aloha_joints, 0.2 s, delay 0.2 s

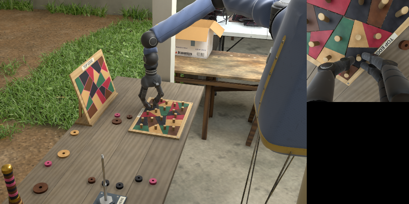R joints 87 67 -113 102 -66 -6 94, 650 -536 36, -1 0 -100, 87 49 -1, 17, tips 0 -20 177, 15 20 178, -15 19 178. Torso joints 830. Base. Camera 358 1130 966, 15 -87 -48, -99 -17 0
[1.527, 1.162, -1.977, 1.774, -1.144, -0.112, 1.649, 0.11, 0.000, -0.020, 0.177, 0.015, 0.020, 0.178, -0.015, 0.019, 0.178, 0.830, 0.000, 0.000, 0.000]

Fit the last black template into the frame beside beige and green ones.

[1.540, 1.169, -1.969, 1.786, -1.164, -0.108, 1.655, 0.12, 0.000, -0.021, 0.177, 0.015, 0.020, 0.178, -0.015, 0.019, 0.178, 0.830, 0.000, 0.000, 0.000]
